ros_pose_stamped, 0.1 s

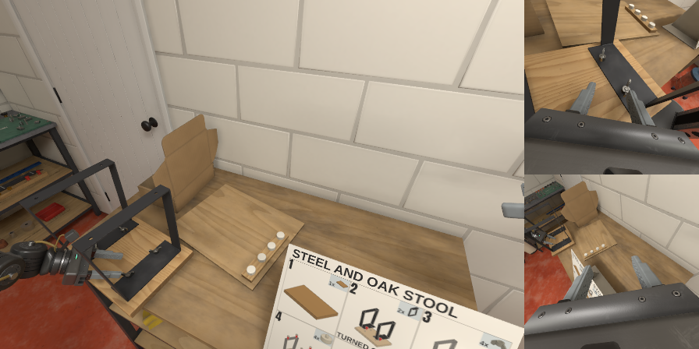R 481 -317 471, 58 58 -57, 71 -70 0, 70. L 491 521 57, 42 -72 -55, -86 -51 0, 56. Base. Camera 134 16 730, 79 14 -60, 18 -98 0
right_pose: {position: {x: 0.4810, y: -0.3174, z: 0.4714}, orientation: {x: -0.818, y: -0.341, z: -0.427, w: 0.177}}
right_gripper: {position: 0.0698}
left_pose: {position: {x: 0.4913, y: 0.5206, z: 0.0573}, orientation: {x: 0.763, y: -0.437, z: 0.413, w: 0.237}}
left_gripper: {position: 0.0559}
base: {forward: 0.0000, left: 0.0000, turn_left: 0.000}

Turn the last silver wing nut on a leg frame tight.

right_pose: {position: {x: 0.4822, y: -0.3177, z: 0.4709}, orientation: {x: -0.818, y: -0.341, z: -0.427, w: 0.177}}
left_pose: {position: {x: 0.5178, y: 0.5205, z: 0.0571}, orientation: {x: 0.764, y: -0.437, z: 0.413, w: 0.236}}
left_gripper: {position: 0.0556}
base: {forward: -0.0001, left: 0.0000, turn_left: 0.001}
